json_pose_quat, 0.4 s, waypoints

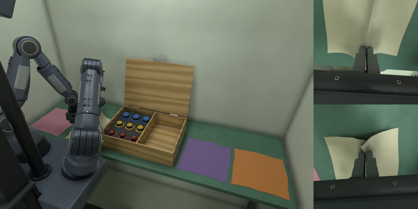R 506 69 61, 0 -1 -100, 1 -100 1, 2. L 324 77 62, 0 0 -100, 0 -100 0, 2. Base. Camera -415 -674 846, 79 28 -54, 34 -94 0
{"right": {"position": [0.506, 0.069, 0.061], "rotation": [0.003, 1.000, 0.003, 0.000], "gripper": 0.002}, "left": {"position": [0.324, 0.077, 0.062], "rotation": [0.001, 1.000, 0.002, 0.002], "gripper": 0.002}, "base": [0.000, 0.000, 0.000]}

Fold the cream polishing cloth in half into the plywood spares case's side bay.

{"right": {"position": [0.507, 0.070, 0.113], "gripper": 0.000}, "left": {"position": [0.324, 0.075, 0.114], "rotation": [0.000, 1.000, 0.002, 0.001], "gripper": 0.001}}
